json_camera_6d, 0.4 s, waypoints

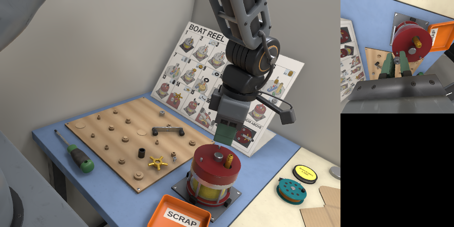R 117 46 576, -15 84 53, -33 46 -82, 16. Base. Camera 455, 15 -84 -52
{"arm": {"position": [0.117, 0.046, 0.576], "rotation": [0.930, 0.303, -0.209, -0.334, 0.457, -0.824], "gripper": 0.016}, "base": [0.000, 0.000, 0.000]}

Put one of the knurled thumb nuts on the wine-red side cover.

{"arm": {"position": [0.117, 0.048, 0.577], "rotation": [0.924, 0.312, -0.219, -0.347, 0.452, -0.821], "gripper": 0.010}, "base": [0.000, 0.000, 0.000]}
